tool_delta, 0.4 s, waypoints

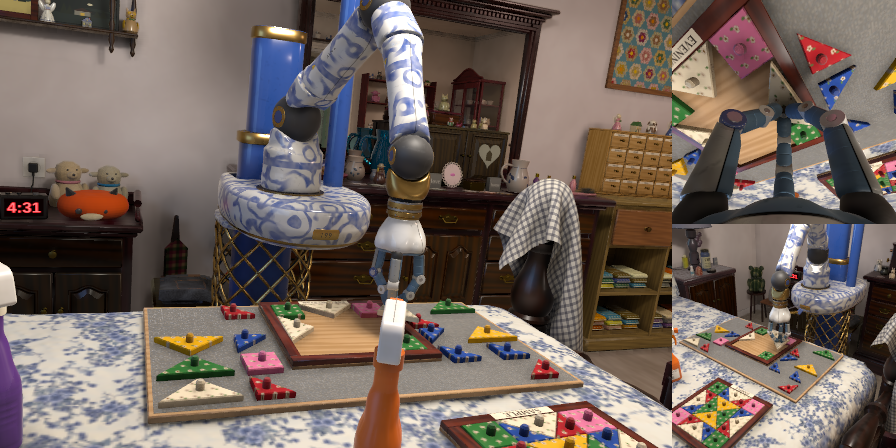R 134 317 959, 0 100 -1, 74 -1 -67, 6, tips 0 -11 146, 9 5 145, -9 6 146. Base. Camera 388, 2 20 98, 99 -10 0

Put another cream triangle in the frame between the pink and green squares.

R496499509500500496494t500506497i493496496m508495496 B500500500
